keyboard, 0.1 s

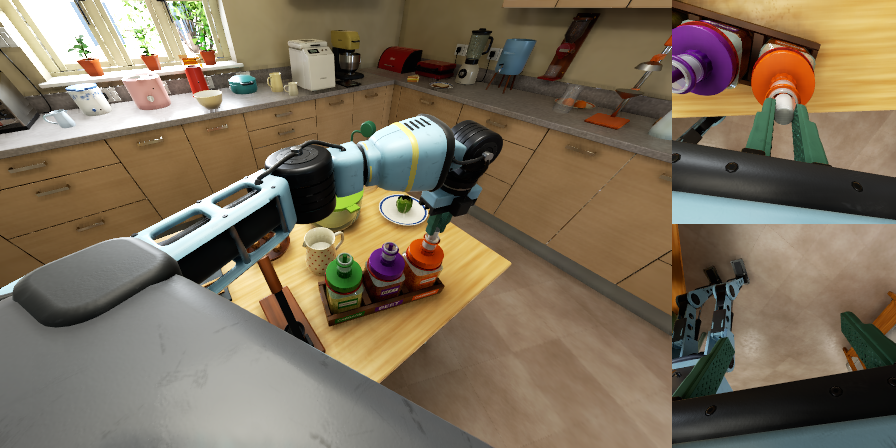R 519 271 -69, -10 97 -21, 90 0 -44, 110. L 243 386 385, 0 100 -1, 95 0 32, 19. Base. Head 26 44. Camera 622, 0 70 72, 100 0 0

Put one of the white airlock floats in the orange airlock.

L> f3 x7
